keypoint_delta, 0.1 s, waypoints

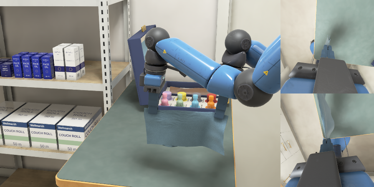R 233 429 1011, -22 97 -12, 23 17 96, 3. L 33 427 1057, -6 100 1, 23 0 97, 3. Base. Camera 661, -1 33 94, 100 2 0

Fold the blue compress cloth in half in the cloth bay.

R500500499499499496502501505 L500500500501500504499500496 B500491500
